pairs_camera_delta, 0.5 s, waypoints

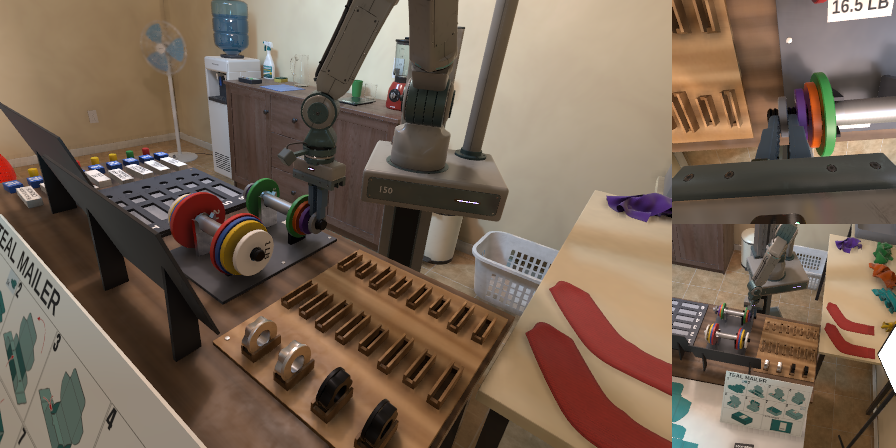R -41 -27 840, -5 89 46, -77 -33 55, 10. Base. Camera 471, 7 -88 -47

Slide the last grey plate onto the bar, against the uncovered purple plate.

position x=+0 y=+0 z=+0 rotation rx=+0.1 ry=-0.2 rz=+0.0 grip=+10 | base forward=+0 left=+0 turn_left=+0.0
